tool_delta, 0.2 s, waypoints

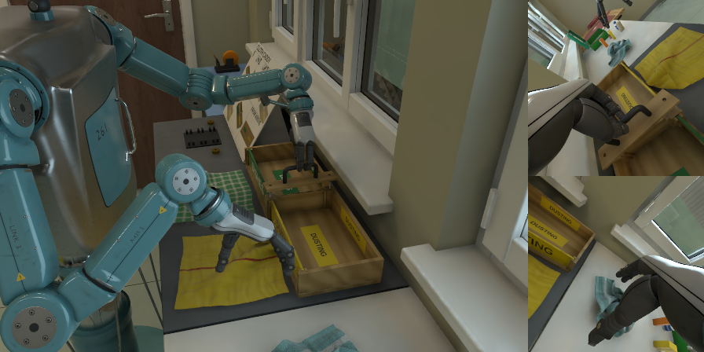R -30 546 605, 0 100 0, 100 0 2, 96, tips 15 -12 123, 21 106 124, 4 106 125. L 83 576 1018, 0 100 0, -22 -1 98, 7, tips 16 -34 125, 21 -57 125, 4 -56 126. Base. Camera 735, -1 51 86, 100 2 0

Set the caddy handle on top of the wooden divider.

R500500500 L500500500500500501493t501489497i500506498m501505498
